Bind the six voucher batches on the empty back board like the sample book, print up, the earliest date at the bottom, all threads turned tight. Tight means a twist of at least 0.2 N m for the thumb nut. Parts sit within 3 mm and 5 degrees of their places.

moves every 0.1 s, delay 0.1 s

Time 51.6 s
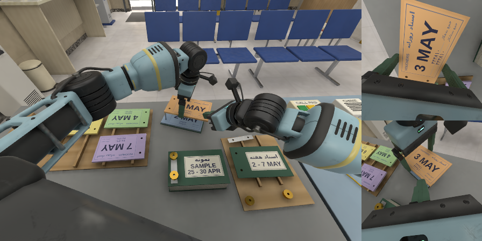C548 R518593341453564560579500562000e606563261 L503606366492600503470501404109e444555320 E518548

L488503504
L492503503
L496503501
L499503500
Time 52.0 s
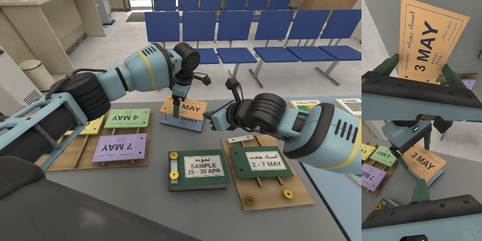C548 R518593341453564560579500562000e606563261 L498608367492600503470501404109e440556320 E518548

L500504500
L500504500
hold
L500501500
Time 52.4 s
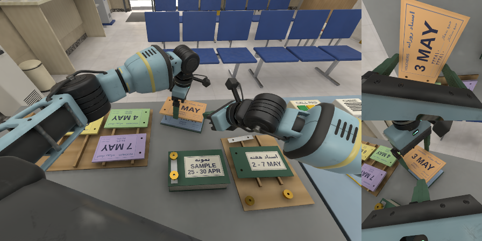C548 R518593341453564560579500562000e606563261 L498609367492600503470501404109e440556320 E518548

hold
hold
hold
R496505502 L500504500
R492512506 L500509500
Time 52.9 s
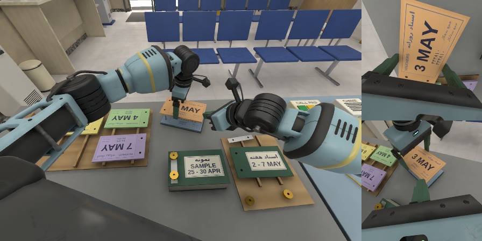C548 R518593341453564560579500562000e606563261 L498609367492600503470501404109e440557320 E518548

R486523512 L500517500
R480530516 L500523500e499507498
R477534518 L500523500
R478534518 L500519500501500500510
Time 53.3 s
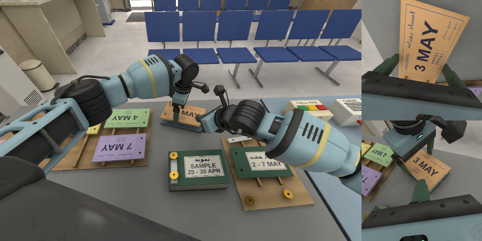C548 R510605348453564560579500562000e596570265 L498618367492600503470501404109e441560319 E518548

R481531515 L500512500
R486526512e479509507 L500506500
R492518508 L500502500
R497513503
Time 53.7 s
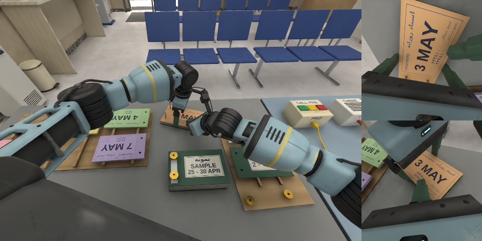C548 R503616353453564560579500562000e587574268 L498622367492600504470501404110e441561319 E518548

R499509501
R500506501
R501506500
hold
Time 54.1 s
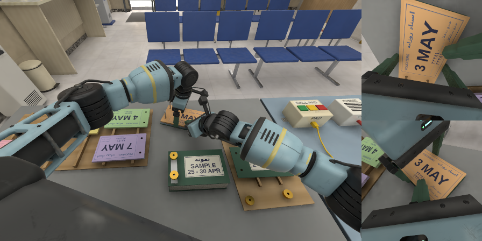C548 R503617354452563561579500562000e586575268 L498622367492600504470502404110e441562319 E518548

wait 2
L500499500
L500495500
L500488500
R502505499 L500479500
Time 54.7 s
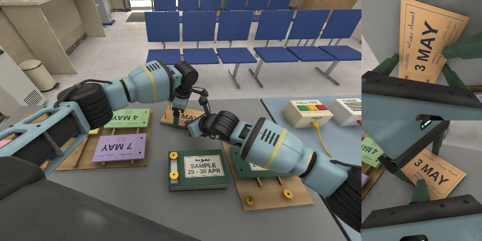C548 R503617354452563561579500562000e586575268 L498620367492600504470501404110e440561319 E518548

R503500498 L500470500500498500500
R504492496 L498468500499495500500
R510478492 L494472500499487500500
R516466487 L490479499500478500500
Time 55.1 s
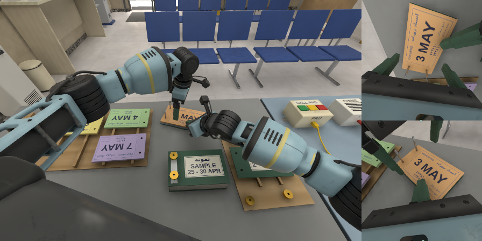C548 R504615352453564560579500561000e587575268 L498609367492600503476501403110e440557320 E518548

R523459481 L486489498500471500500
R527457478e535476487 L482497498499468500500
R525464480e530477488 L480501498499466500500
R518473485 L480500498500465500500e483501500
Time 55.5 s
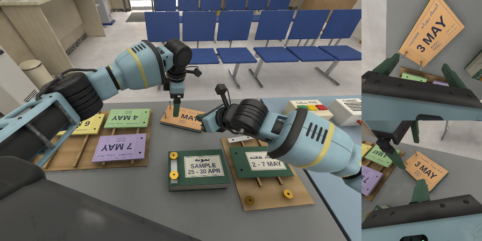C548 R515596343453564561579500561000e603565262 L490605366492600498526500403110e433556321 E518548

R509485492 L480501498500465500500
L480500499499465500500
R500500500 L480501498499465500500
L480500498500465500500
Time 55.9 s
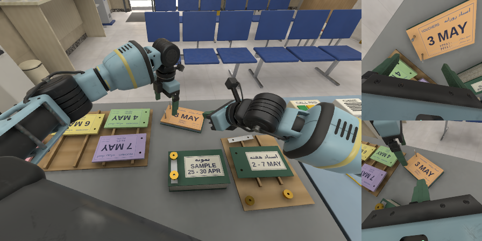C548 R518593341453564560579500562000e606563261 L482605366495600494571499430110e425558320 E518548

L480500498500466500500
L480500498500465500500e479502496
L480501498500465500500
L480500498500465499500
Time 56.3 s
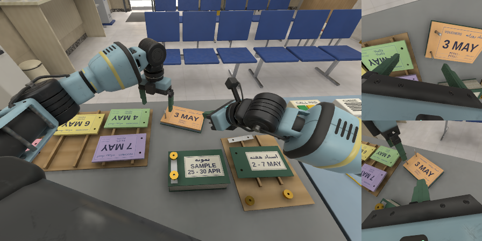C548 R518593341453564560579500562000e606562261 L473605365499600492597499475110e416559318 E518548

L481500498500466499500
L480500498500465500500
L480501498500465500500
L480500498500465499500e478501492
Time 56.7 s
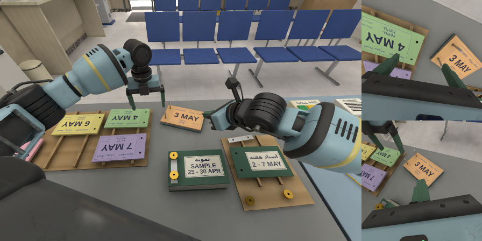C548 R518592341453564560579500562000e606562261 L464605364504600493596498527110e407562315 E518548

L480500498500466499500
L480500498500466500500
L481502498500465500500
L482503498501465500500
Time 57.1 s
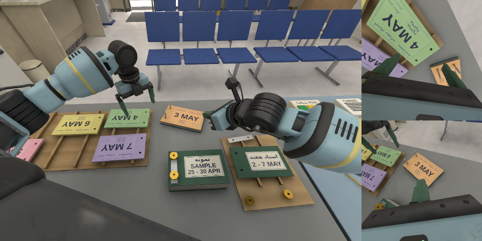C548 R518593341453564560579500562000e606562261 L457605363508600495575497566110e400562312 E518548

L483507498501465500500
L485510499501465500500
L486513499500466500500e485503490
L488513499500468500500
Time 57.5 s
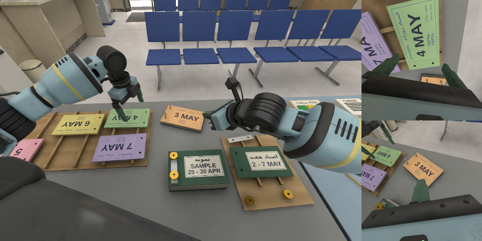C548 R518592341453564560579500562000e606562261 L449609363509600501526496597110e391564306 E518548

L490510499501475500500
L493507499501482500500
L496504500500491500500
L499502499500497500500
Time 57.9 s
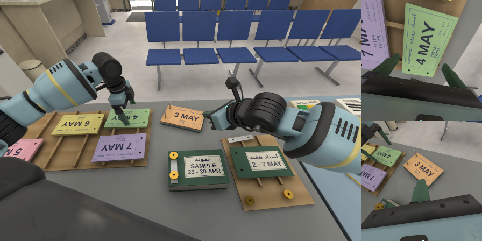C548 R518592341453564560579500562000e606562261 L446612362508600504498496600110e388566304 E518548

hold
hold
L500503500
L500506500
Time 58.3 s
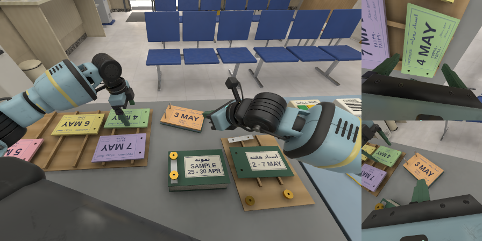C548 R518592341453564560579500562000e606562261 L446613362508600505497496600110e388566304 E518548

L501510500500501500500
L501511500
L500510501
L500507502
